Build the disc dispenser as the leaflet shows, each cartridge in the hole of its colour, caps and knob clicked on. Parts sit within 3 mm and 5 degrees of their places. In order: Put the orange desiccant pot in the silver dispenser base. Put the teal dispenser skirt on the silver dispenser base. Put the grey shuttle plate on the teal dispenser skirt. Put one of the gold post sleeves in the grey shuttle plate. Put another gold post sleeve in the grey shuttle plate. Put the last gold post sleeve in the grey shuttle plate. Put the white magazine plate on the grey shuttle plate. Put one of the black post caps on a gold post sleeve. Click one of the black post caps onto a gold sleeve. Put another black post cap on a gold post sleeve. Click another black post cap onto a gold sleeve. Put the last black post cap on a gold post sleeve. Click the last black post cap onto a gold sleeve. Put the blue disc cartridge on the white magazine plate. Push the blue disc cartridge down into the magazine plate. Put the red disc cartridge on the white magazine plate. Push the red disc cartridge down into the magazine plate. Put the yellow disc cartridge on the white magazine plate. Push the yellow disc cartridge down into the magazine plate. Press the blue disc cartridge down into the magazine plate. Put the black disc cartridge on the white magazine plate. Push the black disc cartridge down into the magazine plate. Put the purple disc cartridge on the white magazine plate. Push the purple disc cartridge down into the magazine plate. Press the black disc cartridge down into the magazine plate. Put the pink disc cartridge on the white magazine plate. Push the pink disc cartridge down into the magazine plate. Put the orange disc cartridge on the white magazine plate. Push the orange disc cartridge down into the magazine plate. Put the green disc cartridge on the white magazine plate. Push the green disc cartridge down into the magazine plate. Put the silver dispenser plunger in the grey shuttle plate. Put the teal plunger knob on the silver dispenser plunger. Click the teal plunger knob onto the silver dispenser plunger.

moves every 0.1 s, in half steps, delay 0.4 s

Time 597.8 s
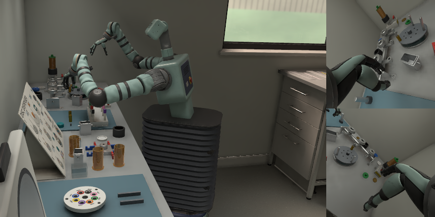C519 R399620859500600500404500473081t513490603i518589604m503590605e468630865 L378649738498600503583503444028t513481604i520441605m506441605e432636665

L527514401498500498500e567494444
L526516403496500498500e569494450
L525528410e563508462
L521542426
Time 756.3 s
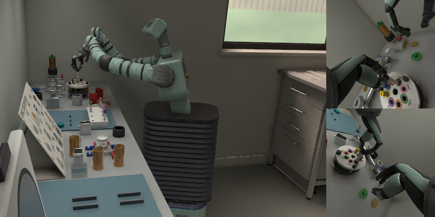C519 R376630843500600500418500442020t513523604i520556605m505556605e446636864 L373636810499600502598501481007t513472604i520452606m506452604e431608739

L503512497
L503506497
hold
L501502496
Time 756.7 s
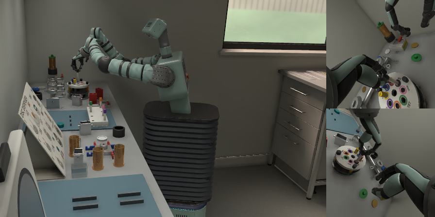C519 R376630843500600500418500442020t513523604i520556605m505556605e446636864 L373637810498600505598503481007t513472604i520452606m506452604e430610737

hold
Rt500502500i500499500m500498500 Lt501492498i499506498m499503499
Rt500504500i500497500m500496500 L503500497500498500500t500497500i499502500m500501500
Rt500504500m500496500 Lt500501500i500499500m500499500
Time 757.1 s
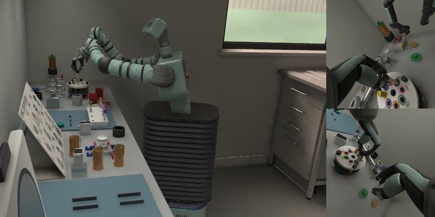C519 R376630843500600500418500442020t513523604i520556605m505556605e446636864 L373639810498600505598503481007t513472604i520452606m506452604e430611736

Rt500504500i500497500m500496500 Lt500501500i500499500
Rt500503500i500497500 Lt500502500i500498500m500498500
Lt500502500i500497500m500497500
Rt500502499i499500500m500499499 Lt501506499i500493499m500493500
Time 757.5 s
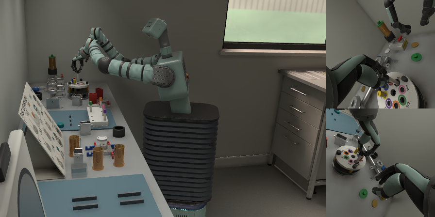C519 R376630843500600500418500442016t513525604i520554605m505553605e446636864 L373639809497600505598503481009t513473604i521451606m505451605e430611736

Rt500501500i500500501m500499500 Lt500506500i500492500m500493501
Rt500501500 L503494497t500504500m500494501
Rt500505498i500498499m500498499 L503474497
R502496492t500500501i500498500m500500501 L505454491500502500500
